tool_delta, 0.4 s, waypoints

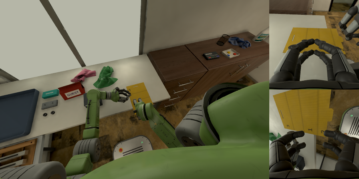R 27 689 264, -14 90 42, 27 44 -86, 47, tips 18 -31 130, 18 32 130, -18 32 130, -18 -32 130. L -50 686 366, 83 50 26, 30 0 -95, 0, tips 18 7 146, 18 -6 146, -18 -7 146, -18 6 146. Base. Head -18 58. Camera 759, 0 85 52, 100 0 0

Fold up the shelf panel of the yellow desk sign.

R500511520500500500501t500500500i500500500m500500500r500500500 L478501541500500500500t500498499i500503499m500503499r500496499 B500500500
